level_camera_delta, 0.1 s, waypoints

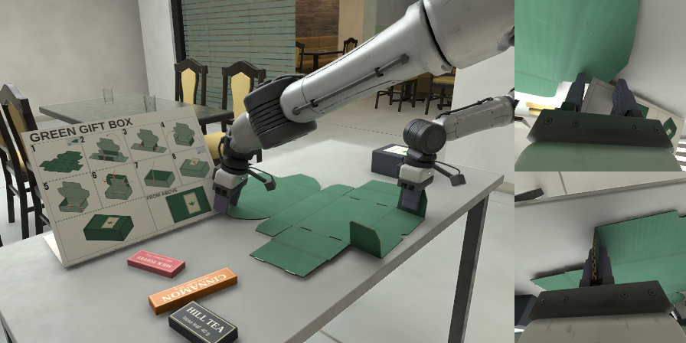R 374 423 930, -8 100 0, -67 -5 -74, 2. L -96 428 974, -26 96 11, -42 0 -91, 45. Base. Camera 458, -1 33 94, 100 3 0

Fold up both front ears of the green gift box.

R519506500500504491501 L481502494502502503498 B500500500
